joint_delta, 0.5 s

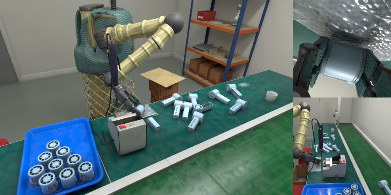R joints 109 7 -59 140 -44 94 -146, 436 -589 41, 76 -14 -64, 18 98 0, 51. Torso joints 528. Camera 721 -1447 672, -22 82 -52, 96 28 2

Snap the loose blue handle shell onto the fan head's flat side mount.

R501486491499487478515515
